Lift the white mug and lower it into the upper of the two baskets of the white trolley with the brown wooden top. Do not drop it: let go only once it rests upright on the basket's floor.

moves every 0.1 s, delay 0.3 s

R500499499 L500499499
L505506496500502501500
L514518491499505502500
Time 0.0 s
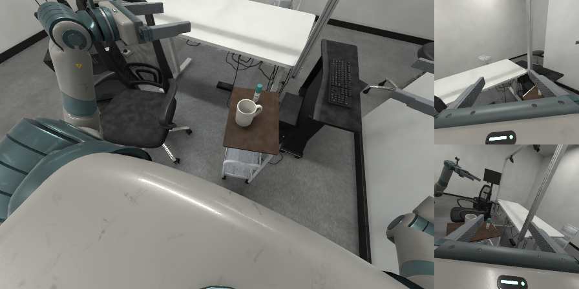C563 R628573340430510571569487571128e632616240 L467558387573520566567502426128e382616316

L524531485499510503500
L532541479498513503500
L535546475498514504500
L536548472497515504500
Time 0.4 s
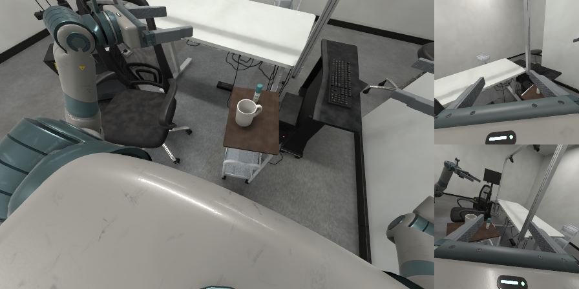C563 R628573340430510571569487571128e632616240 L470561386575521563564502423128e382617315

L535548470497515505500
L534549470497515505500
L534549469498515505500
L534549469498515504500
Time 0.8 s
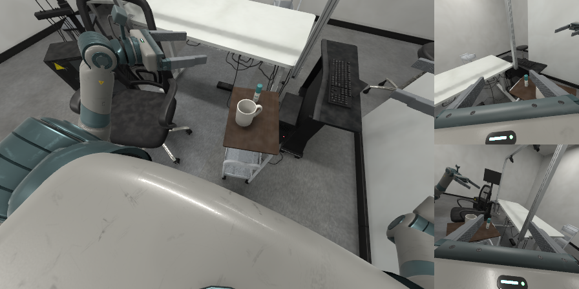C563 R628573340430510571569487571128e632616240 L482577377583526549550503414128e386624309

L533549469497516504500
L532549470497515505500
L532549472497515505500
L531548474498514505500
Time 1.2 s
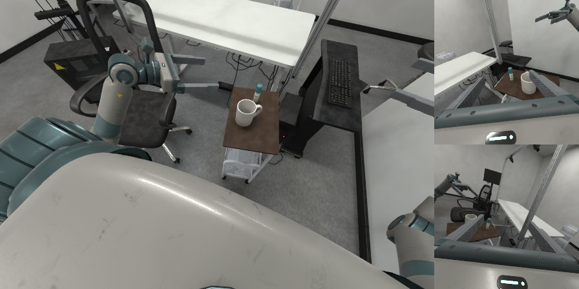C563 R628573340430510571569487571128e632616240 L494595367589532533534503406128e388630302

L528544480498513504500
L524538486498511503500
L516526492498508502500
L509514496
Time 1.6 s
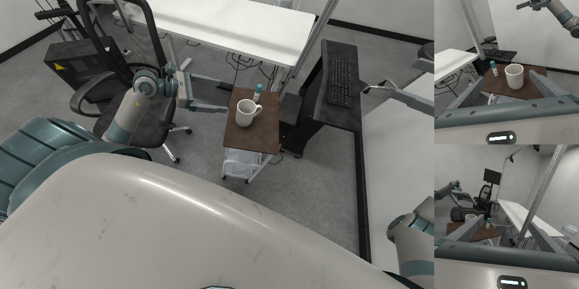C563 R628573340430510571569487571128e632616240 L504610359591537518519501402128e392633299

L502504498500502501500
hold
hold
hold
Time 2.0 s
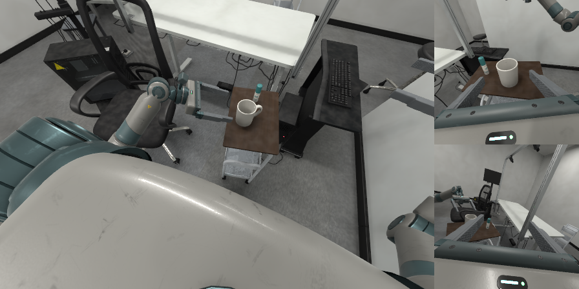C563 R628573340430510571569487571128e632616240 L511621355591540507508500400128e395635299

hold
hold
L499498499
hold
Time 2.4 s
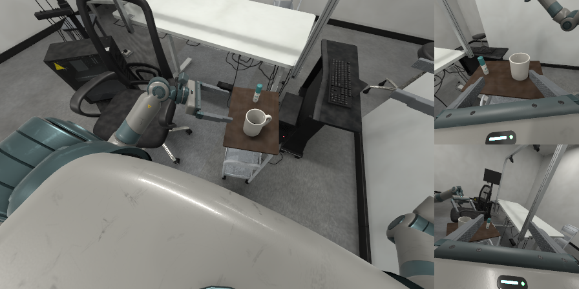C563 R628573340430510571569487571128e632616240 L511621355591541507507500400128e395635300

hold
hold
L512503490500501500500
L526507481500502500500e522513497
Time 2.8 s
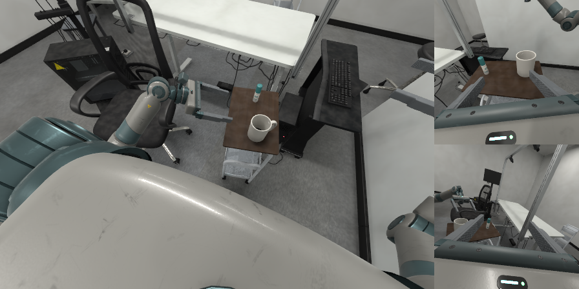C563 R628573340430510571569487571128e632616240 L511621355591541507507500400128e395635300

L541511470500504500500e534519496
L550512466500505500500e542521496
L555513465500506500500e546520497
L557514468500506500500e549519497
L553514475500505500500
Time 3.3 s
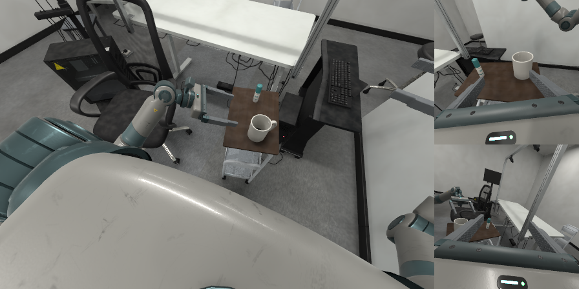C563 R628573340430510571569487571128e632616240 L518623350591541505505500400128e401638299

L548514482
L538512489
L529511494
L517506497
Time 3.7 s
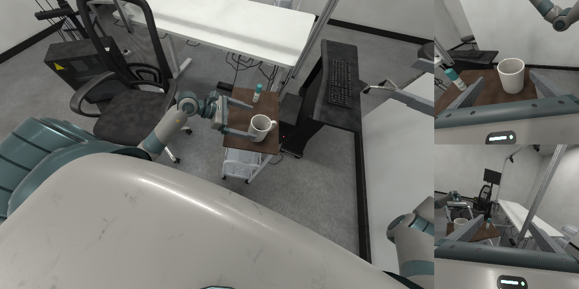C563 R628573340430510571569487571128e632616240 L537628339591541499499500400128e417645298

hold
L501499500
L499499500500500500460
L499499500500500500460
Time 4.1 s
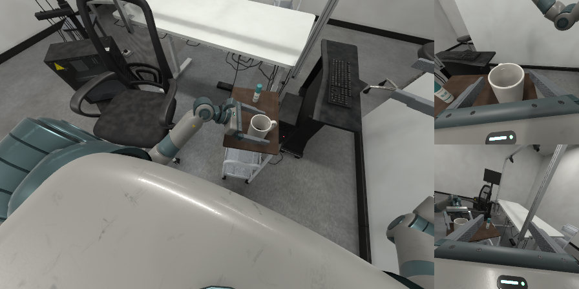C563 R628573340430510571569487571128e632616240 L549632336591541497497500400128e427648296

L499499500500500500460
L499499500500500500460
L499499500501500500460
L499499500501500500460
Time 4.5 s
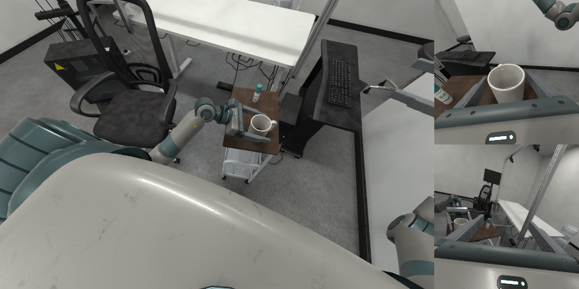C563 R628573340430510571569487571128e632616240 L549632336591541498498500400092e428648297

L499499499500500499460
L499499499500500499460
L499498499500500500490
L499493499500500500490
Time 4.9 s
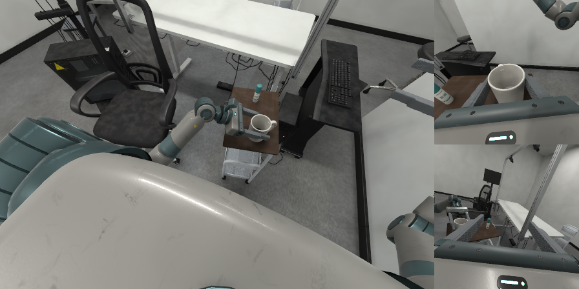C563 R628573340430510571569487571128e632616240 L549632336591541498498500400078e427648297

L498485500499500500490
L495477501
L492474501
L493480501
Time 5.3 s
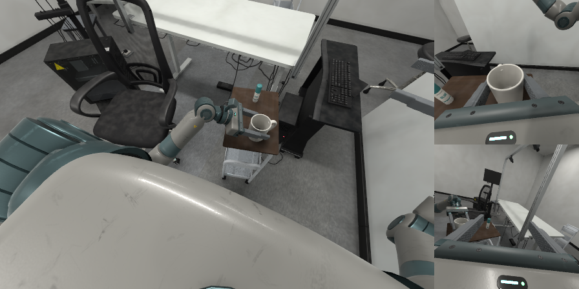C563 R628573340430510571569487571128e632616240 L549631336591541498498500400079e427648297

L495488500
hold
hold
hold
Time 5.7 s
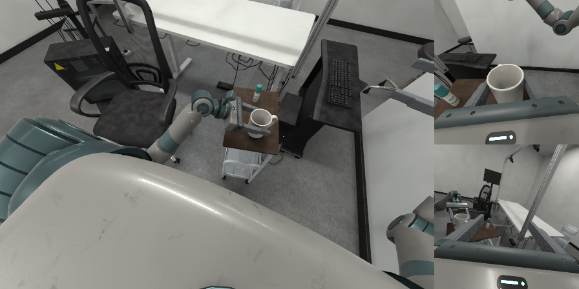C563 R628573340430510571569487571128e632616240 L547624337591541498498500400079e428647301

L487497501
L473496503
L455495505e459492496
L444496507
L436498507
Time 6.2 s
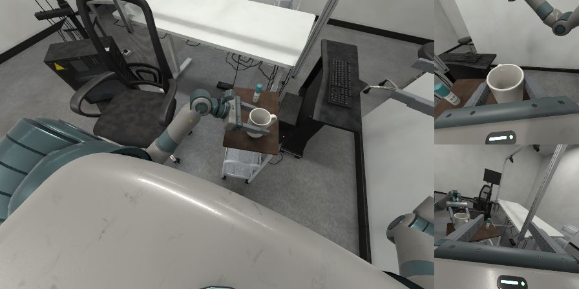C563 R628573340430510571569487571128e632616240 L545624337591541498498500400079e427646301

L433500508501499500500
L432505508
L433510507e440477469
L436517507500499500500
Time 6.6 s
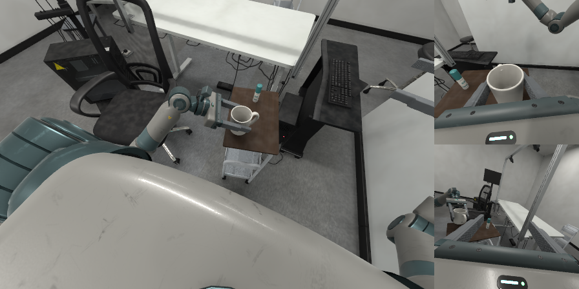C563 R628573340430510571569487571128e632616240 L526623339591541498498500400079e410642299

L442524506500498500500
L452531505
L463538504500498500500
L475545502500498500500
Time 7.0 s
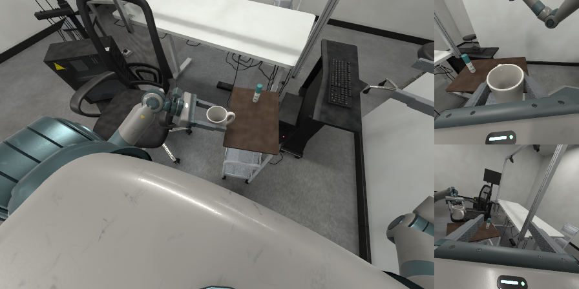C563 R628573340430510571569487571128e632616240 L504627342591541499499500400079e389634289

L486551501500498500500
L499557500500498500500
L510561500500498501500e525519481
L522559500500497501500e532523486
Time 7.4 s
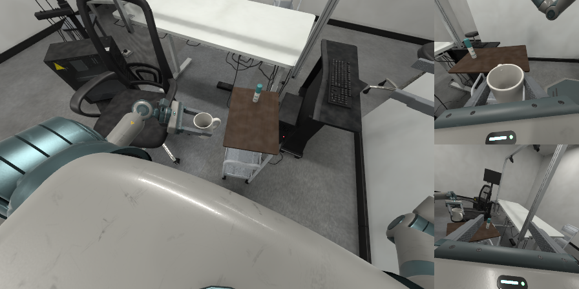C563 R628573340430510571569487571128e632616240 L492640343592540501501500400079e381631277

L530553501500497501500e536524492
L539545504
L545539507500498500500
L548534510500498500500
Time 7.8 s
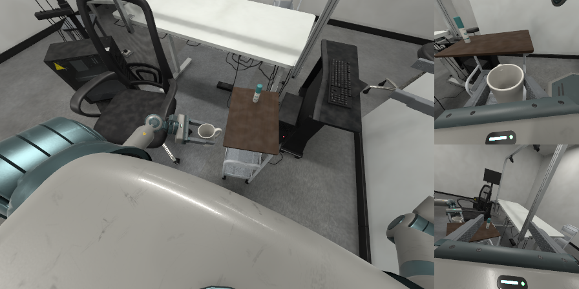C563 R628573340430510571569487571128e632616240 L496661343592540503504500400079e388637269

L547530511
L544527512500498501500
L540525513
L537524513
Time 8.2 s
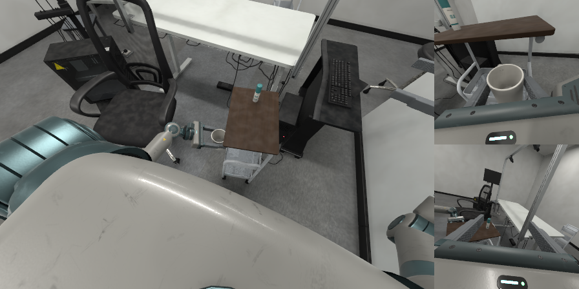C563 R628573340430510571569487571128e632616240 L511675346592540505506500400079e402645270

L534523513e537509513
L531522513
L529522511
L527521510
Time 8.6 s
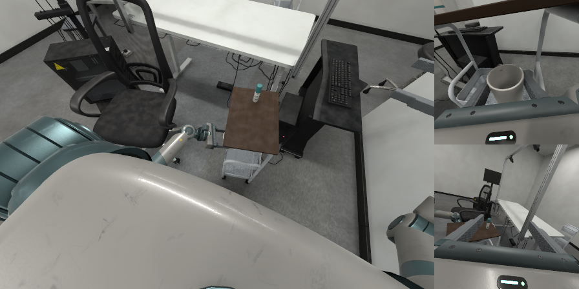C563 R628573340430510571569487571128e632616240 L525684351591540506507500400079e415649275

L525521509
L522521508
L519521506500499500500
L516520504
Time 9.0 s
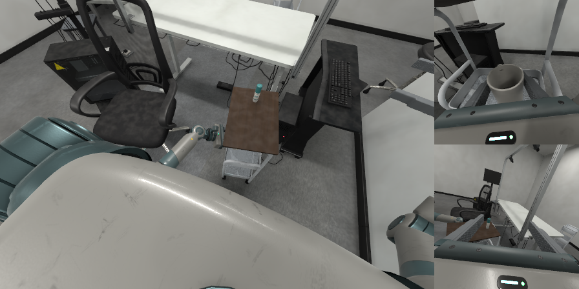C563 R628573340430510571569487571128e632616240 L536693354591540506507500400079e426652280

L512519503
L509518502
L506517501
L504514501
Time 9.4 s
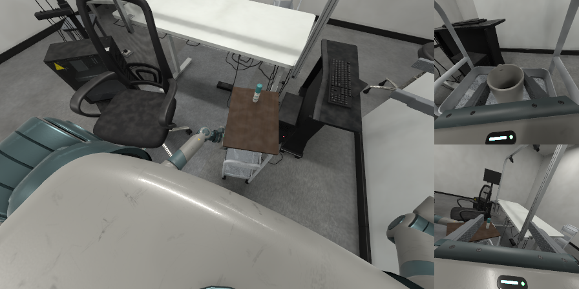C563 R628573340430510571569487571128e632616240 L543700357591540507508500400079e434652283

L502511501
L501509501
L500508500
hold
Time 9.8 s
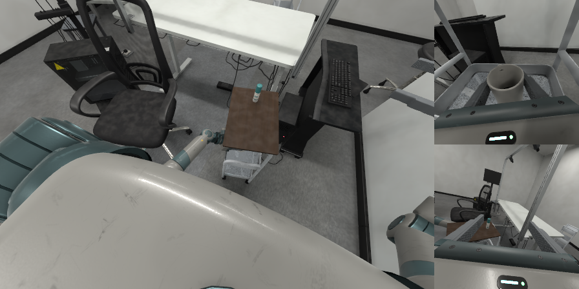C563 R628573340430510571569487571128e632616240 L545706357591540507508500400079e439652285

hold
L498503499
hold
hold
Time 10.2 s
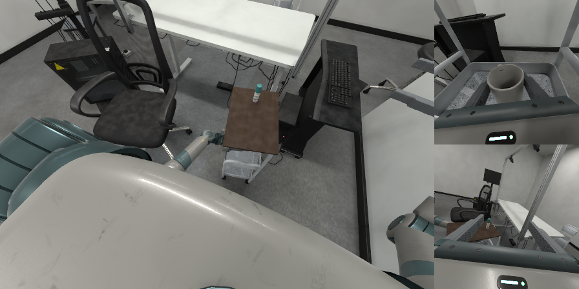C563 R628573340430510571569487571128e632616240 L546708358591540507508500400079e440652286

L499503499499500501537
hold
L499502499
hold
L497498499
L488493499
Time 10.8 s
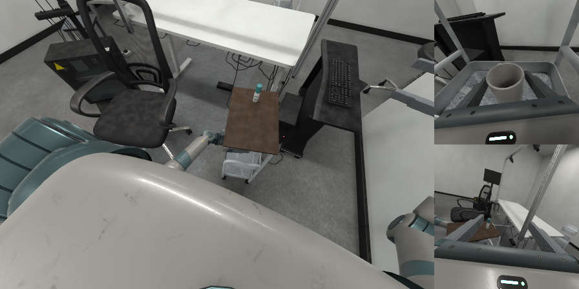C563 R628573340430510571569487571128e632616240 L545709358591541507508500400116e440652286

L477488498e483500491
L463481497500499499500
L454477496500498499500
L447476495500497499500
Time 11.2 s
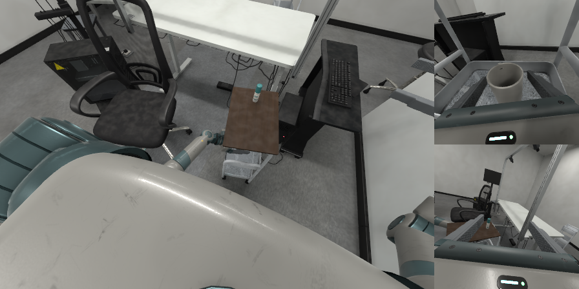C563 R628573340430510571569487571128e632616240 L543708357591541507508500400116e439652285

L446476494500496499500
L447478494500495499500
L451480493500495500500e463492476
L458484494500496500500
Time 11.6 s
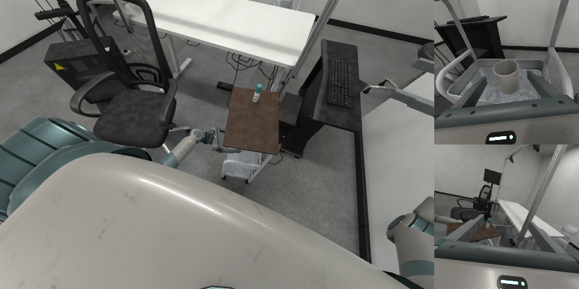C563 R628573340430510571569487571128e632616240 L528701356591541510511500401116e427652280

L467487494501497500500
L479492496
L490496498500499499500
hold
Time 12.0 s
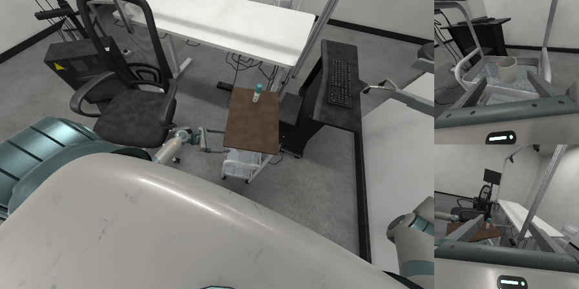C563 R628573340430510571569487571128e632616240 L513695354590541514516500401116e413649271

hold
hold
hold
hold
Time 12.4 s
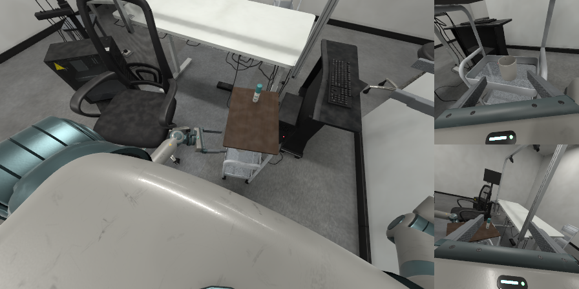C563 R628573340430510571569487571128e632616240 L508693353590541516517500402116e409648269

hold
hold
hold
hold
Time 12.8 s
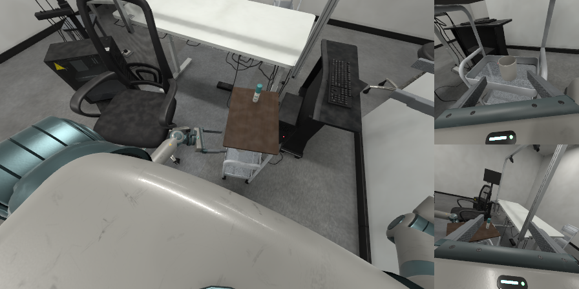C563 R628573340430510571569487571128e632616240 L508693353590541516517500402116e409648269

hold
hold
hold
hold
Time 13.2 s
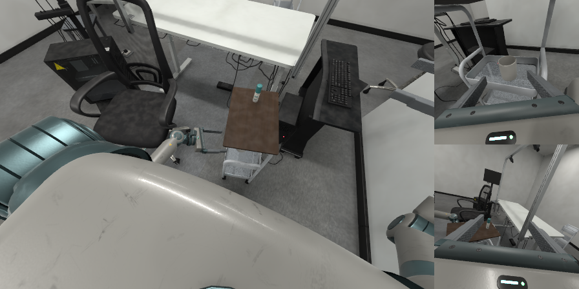C563 R628573340430510571569487571128e632616240 L508693353590541516517500402116e409648269

done
